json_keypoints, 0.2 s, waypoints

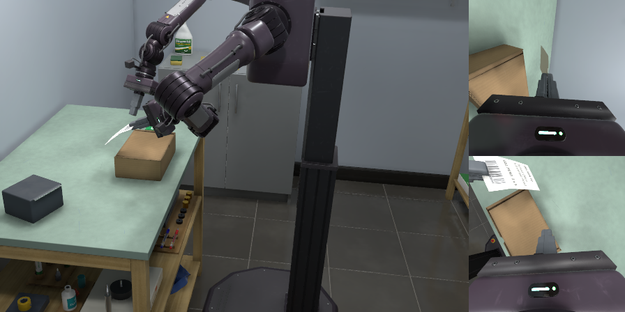R 531 -39 984, 18 47 -86, 94 -35 1, 0. L 473 118 1004, 89 -16 -42, 43 1 90, 0. Base. Camera -60 1609 1652, 13 -89 -43, -99 -16 4
{"right": {"points": [509.2, -95.7, 1087.9, 521.8, -35.9, 984.1, 540.5, -43.0, 984.2]}, "left": {"points": [365.8, 137.2, 1054.3, 477.2, 117.8, 1012.9, 468.6, 117.7, 994.6]}, "base": [0.0, 0.0, 0.000]}

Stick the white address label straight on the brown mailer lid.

{"right": {"points": [509.8, -95.4, 1087.9, 522.2, -35.6, 984.1, 541.3, -42.9, 984.2]}, "left": {"points": [348.6, 92.8, 1049.0, 459.7, 70.4, 1008.4, 451.2, 70.5, 990.1]}, "base": [-0.2, 0.2, 0.001]}
